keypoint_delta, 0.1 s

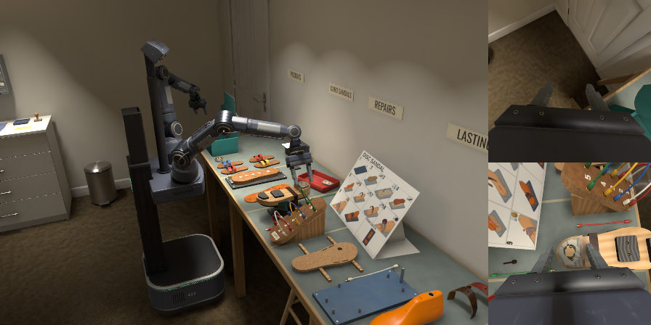R 234 770 1524, 17 86 -47, -94 0 -34, 64. L -339 739 2601, 14 87 48, 96 0 -28, 65. Base. Camera 1759, -2 40 92, 100 4 0

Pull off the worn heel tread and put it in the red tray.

R500507500 L500500500500500500500500500
